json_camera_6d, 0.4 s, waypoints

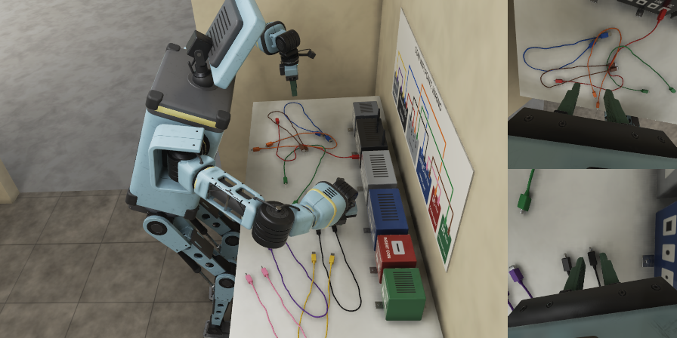R 276 181 1633, 4 51 86, 99 -13 3, 28. L 161 -317 1915, 17 76 63, -5 65 -76, 45. Base. Camera 2042, -9 -76 -65
{"right": {"position": [0.276, 0.181, 1.633], "rotation": [-0.127, -0.853, 0.506, 0.991, -0.127, 0.034], "gripper": 0.028}, "left": {"position": [0.161, -0.317, 1.915], "rotation": [0.984, -0.097, -0.149, -0.051, 0.648, -0.760], "gripper": 0.045}, "base": [0.000, 0.000, 0.000]}

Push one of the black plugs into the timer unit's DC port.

{"right": {"position": [0.278, 0.196, 1.645], "rotation": [-0.127, -0.853, 0.507, 0.991, -0.128, 0.033], "gripper": 0.028}, "left": {"position": [0.161, -0.318, 1.915], "rotation": [0.984, -0.097, -0.149, -0.051, 0.648, -0.760], "gripper": 0.045}, "base": [0.000, 0.000, 0.000]}
